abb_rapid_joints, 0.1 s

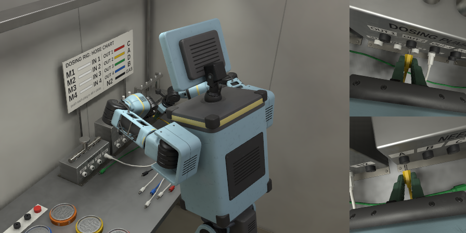R joints 97 41 -103 84 66 -46 37, 628 -235 67, 49 14 -86, 30 -95 2, 15. L joints 109 4 -112 83 -114 71 -75, 559 -5 112, 48 10 -87, 29 -96 5, 15. Torso joints 489. Base. Camera -768 1066 1218, 59 -62 -51, -70 -71 4
T_ROB_R: MoveAbsJ [97.4,40.9,-102.6,84.2,66.4,-46.4,37.0], vmax, fine, tool0;
T_ROB_R: g_MoveTo 15.2;
T_ROB_L: MoveAbsJ [109.1,4.3,-111.7,83.1,-113.8,71.1,-75.1], vmax, fine, tool0;
T_ROB_L: g_MoveTo 15.2;
Set_torso [488.7];
Set_base [0.0,0.0,0.0];

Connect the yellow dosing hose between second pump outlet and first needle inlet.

T_ROB_R: MoveAbsJ [97.2,39.6,-102.3,82.0,67.4,-46.2,35.7], vmax, fine, tool0;
T_ROB_R: g_MoveTo 0.0;
T_ROB_L: MoveAbsJ [108.8,4.3,-111.6,80.7,-113.4,70.2,-77.3], vmax, fine, tool0;
T_ROB_L: g_MoveTo 0.0;
Set_base [0.1,0.1,0.0];
